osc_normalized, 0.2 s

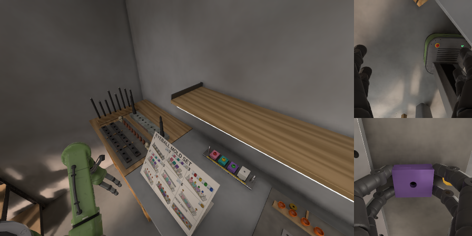R 85 -566 30, 0 0 -100, -75 66 0, 53, tips 18 -34 146, 18 35 146, -18 35 146, -18 -34 146. L 369 379 137, 0 0 -100, 0 -100 0, 126, tips 18 74 147, 18 -74 147, -18 -74 147, -18 74 147. Base. Camera 118 6 751, 80 6 -59, 7 -100 0

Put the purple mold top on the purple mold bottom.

[-0.002, -0.003, -0.004, 0.000, 0.000, 0.000, 0.40, 0.000, -0.043, 0.006, 0.000, 0.059, 0.016, 0.000, 0.058, 0.016, 0.000, -0.056, 0.016, 0.000, 0.000, 0.000, 0.000, 0.000, 0.000, -1.00, 0.000, 0.000, 0.000, 0.000, 0.000, 0.000, 0.000, 0.000, 0.000, 0.000, 0.000, 0.000, 0.000, 0.000, 0.000]
